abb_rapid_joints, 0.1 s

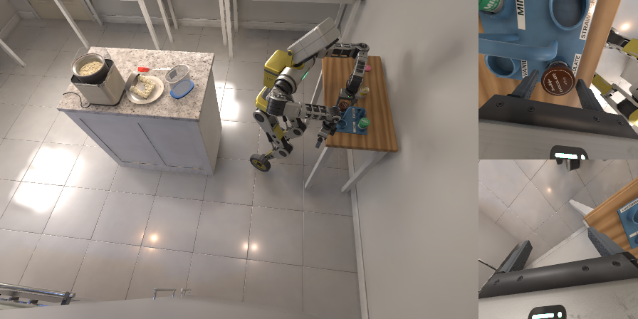R joints -23 134 27 115 126 -72 38, 377 -273 1013, 0 0 -100, 0 100 0, 110. L joints 86 35 -83 114 -91 96 9, 379 99 912, 0 0 -100, -94 -34 0, 74. Torso joints 356. Base. Camera 445 -1120 2204, -28 36 -89, 83 56 -4
T_ROB_R: MoveAbsJ [-22.6,133.9,26.7,114.7,126.2,-72.0,37.9], vmax, fine, tool0;
T_ROB_R: g_MoveTo 110.0;
T_ROB_L: MoveAbsJ [85.8,34.8,-83.1,114.2,-91.5,95.6,8.7], vmax, fine, tool0;
T_ROB_L: g_MoveTo 73.8;
Set_torso [355.9];
Set_base [0.0,0.0,0.0];

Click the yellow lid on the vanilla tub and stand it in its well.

T_ROB_L: MoveAbsJ [86.4,34.8,-82.6,114.1,-90.7,96.2,8.8], vmax, fine, tool0;
Set_base [-0.1,0.0,0.0];
